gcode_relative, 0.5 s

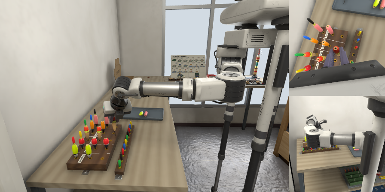R 815 187 113, 30 -49 -82, -91 -42 -8, 18. Base. Camera 657 866 457, 2 -95 -32, -100 -2 -2

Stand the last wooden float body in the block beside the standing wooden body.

G91 G1 X9.8 Y40.4 Z-2.5 A-15.1 B-3.1 C5.6 S13.9
